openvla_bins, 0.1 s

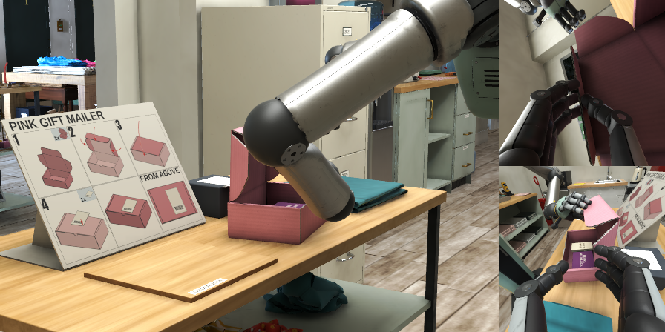R 140 -83 1842, -34 50 -80, -93 -6 36, 40, tips 0 -30 145, 23 28 147, 0 28 147, -23 28 147. L 48 -62 1651, -35 -37 86, -57 81 12, 0, tips 0 7 144, 23 -12 148, 0 -10 147, -23 -3 144. Camera 433, 0 -98 -18

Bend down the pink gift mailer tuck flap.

128 128 128 128 128 128 80 128 128 128 128 128 128 128 128 128 128 128 128 129 127 127 127 131 122 0 128 129 129 128 126 129 128 127 128 128 128 128
